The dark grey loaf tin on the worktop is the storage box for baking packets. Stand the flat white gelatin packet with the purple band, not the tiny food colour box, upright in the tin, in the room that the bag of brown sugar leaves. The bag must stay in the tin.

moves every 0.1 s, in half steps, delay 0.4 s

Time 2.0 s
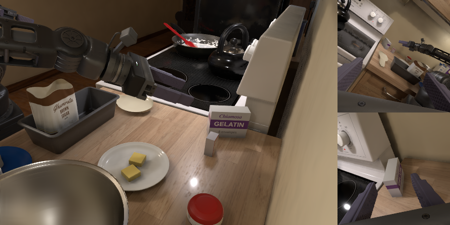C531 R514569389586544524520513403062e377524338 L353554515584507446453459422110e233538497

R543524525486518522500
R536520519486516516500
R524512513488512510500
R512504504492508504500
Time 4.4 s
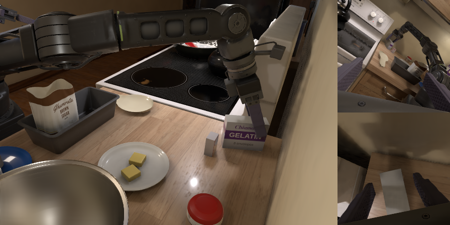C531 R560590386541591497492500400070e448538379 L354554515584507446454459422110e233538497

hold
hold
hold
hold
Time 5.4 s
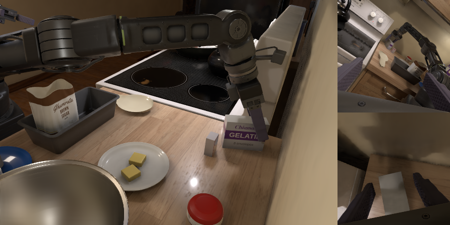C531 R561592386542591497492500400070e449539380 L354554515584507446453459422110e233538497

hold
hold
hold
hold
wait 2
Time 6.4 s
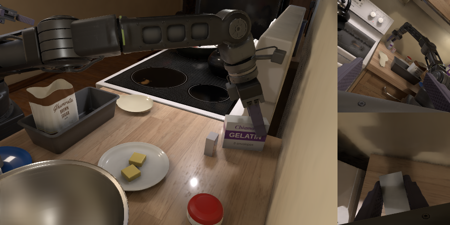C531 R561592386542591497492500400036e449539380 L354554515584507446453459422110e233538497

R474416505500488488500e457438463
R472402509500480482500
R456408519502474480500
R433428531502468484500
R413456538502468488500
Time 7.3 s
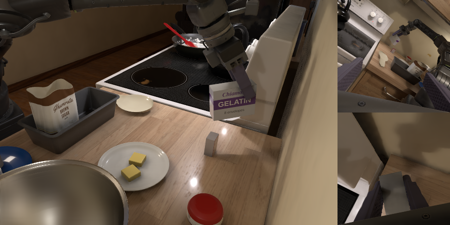C531 R547567392556583509515500401035e430520365 L354554515584507446453459422110e233538497

R397494542502470498500
R397496540502470500500
R395496540500470502500
R395498536498470504500
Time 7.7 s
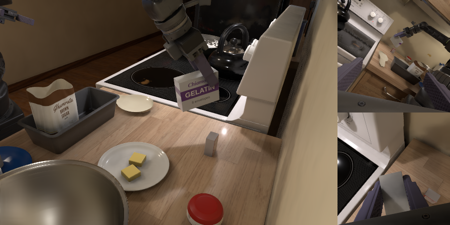C531 R528565400556581520534499406035e412513355 L354554515584507446453459422110e233538497

R393502534496470506500
R391506530494470508500
R391508528492470510500
R391508526492470512500
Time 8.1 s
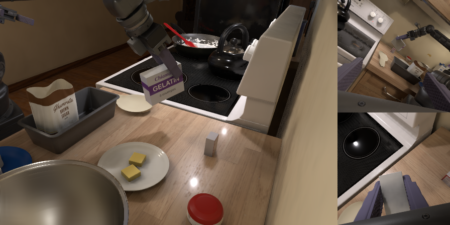C531 R502565411550580533556498417035e398517345 L354554515584507446453459422110e233538497

R391508524492470512500
R393508524490472512500
R401506522490474512500e474496499
R424504516494478510500e474490503
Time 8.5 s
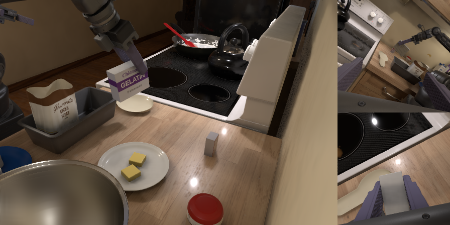C531 R479566417538585537573497432035e389523340 L353554515584507446453459422110e233538497

R450502511496486506500
R476500503498492504500
hold
R500498500
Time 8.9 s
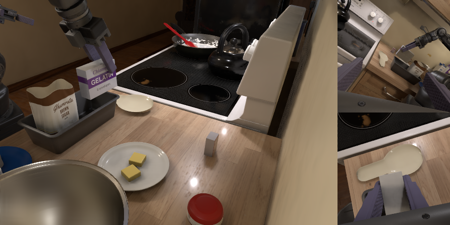C531 R457568422524590537585499448035e383525338 L353554515584507446453459422110e233538497

hold
hold
hold
R502500498
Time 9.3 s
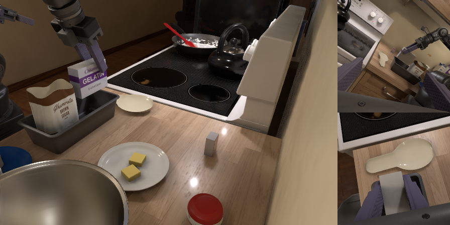C531 R452569423520591537588500452035e382524338 L353554515584507446453459422110e233538497

hold
R502500500
hold
R500500500
hold
R496508494
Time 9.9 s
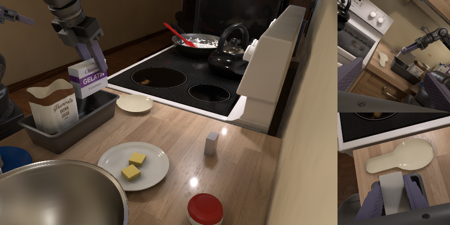C531 R452569423520591537588500452035e382524338 L353554515584507446453459422110e233538497

R488524482
R486540478
R490550484
R494554492500498500500
R496552496
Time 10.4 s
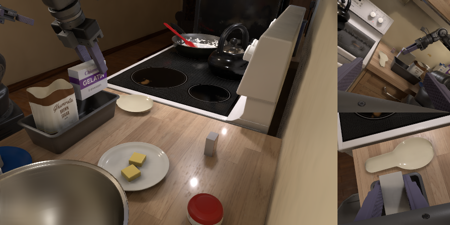C531 R452570423520591537588500452035e381525338 L353554515584507446453459422110e233538497

R498546496500500500500
R498536496
R498526498
R498522498
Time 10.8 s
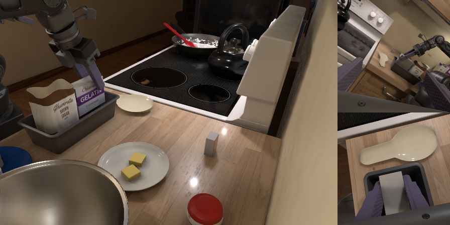C531 R450582419520591537588500453035e377530335 L353554515584507446453459422110e233538497

R500516498
hold
hold
R500502500500500500519
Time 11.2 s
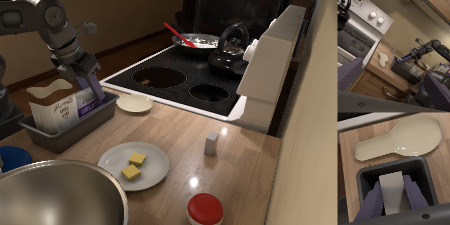C531 R449589419520591537588500453035e375531335 L353554515584507446453459422110e233538497

hold
hold
hold
hold
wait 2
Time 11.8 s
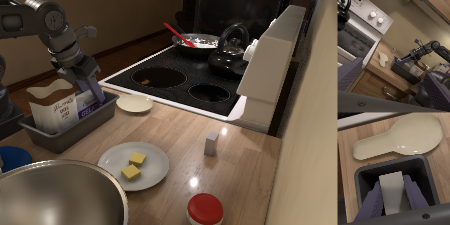C531 R449591419520590537588500453035e375531334 L353554515584507446453459422110e233538497

hold
R500496498
R498480494
R496460492
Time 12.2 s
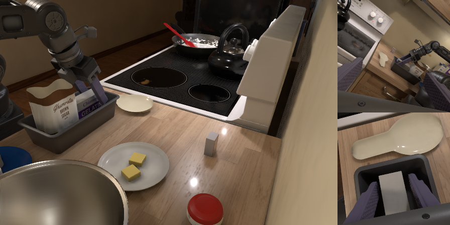C531 R449591419520591537588500453054e375531334 L353554515584507446453459422110e233538497

R494448490
R494440488500500500540e480480512
R494430486500500500540e480474514
R492424486500500500540e482472518
R494426488500500502540e484470518
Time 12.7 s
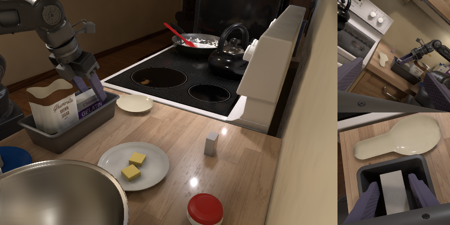C531 R449588418520591537588500453054e374532334 L353554515584507446453459422110e233538497

R494432490500500502540e490474516
R496448492500500500540e488476516
R498466494500500500534e484476518
R500484498e488484514
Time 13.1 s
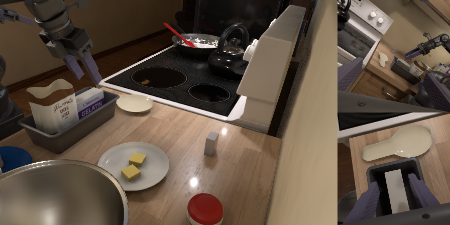C531 R447571415521590537588499453058e369527337 L353554515584507446453459422110e233538497

R500496500e496494506
hold
hold
hold
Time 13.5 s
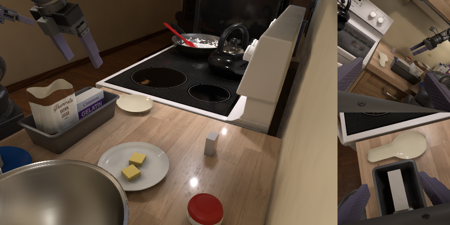C531 R446560413521591537588500452089e366521341 L353554515584507446453459422110e233538497

hold
hold
hold
hold
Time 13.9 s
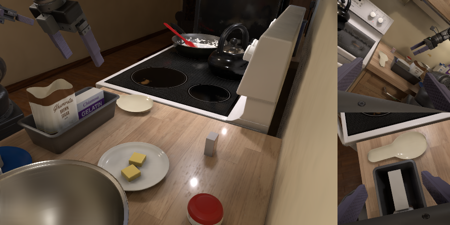C531 R446559413520591537588500452103e366521342 L353554515584507446453459422110e233538497

hold
hold
hold
hold
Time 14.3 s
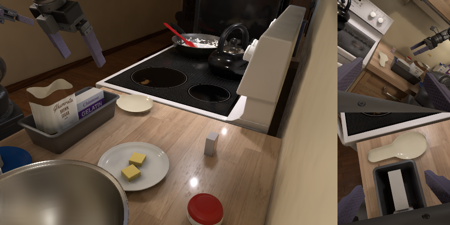C531 R446559413520591537588500452110e366521342 L353554515584507446453459422110e233538497

hold
hold
hold
hold
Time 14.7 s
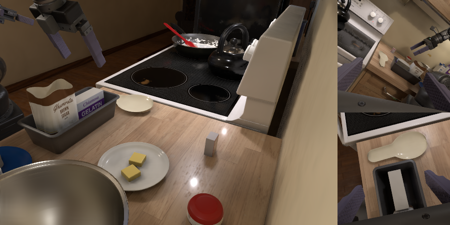C531 R446559413520591537588500452110e366521342 L353554515584507446453459422110e233538497

done
